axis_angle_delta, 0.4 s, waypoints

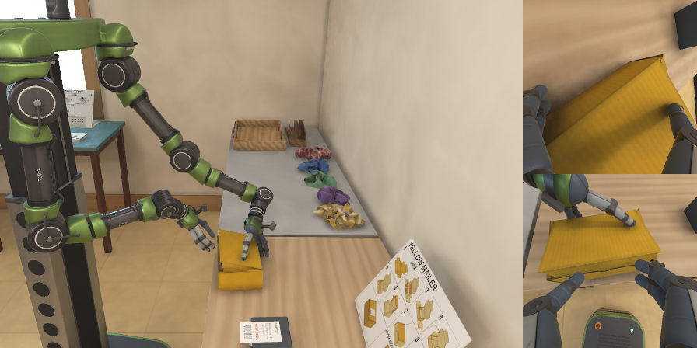R 444 69 963, 64 7 -77, 17 -98 6, 71, tips 0 -45 145, 12 43 147, -12 43 146. L 601 109 883, 11 -50 -86, -31 -84 45, 126, tips 0 88 137, 12 -88 138, -12 -88 138. Base. Camera 794 -1104 1739, -13 91 -39, 99 16 3

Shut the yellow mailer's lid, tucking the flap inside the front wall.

right position: 5.3 2.2 0.9; rotation: 0.21 0.76 0.61 7.0; gripper: 7.0; thumb: 0.0 0.1 0.0; index: 0.0 0.1 0.0; middle: 0.0 -0.1 0.1
left position: -0.1 0.0 -0.3; rotation: -0.14 -0.04 0.99 0.5; thumb: 0.0 -0.4 0.2; index: 0.0 0.0 0.0; middle: 0.0 0.1 0.1
base: 0.0 0.0 0.0
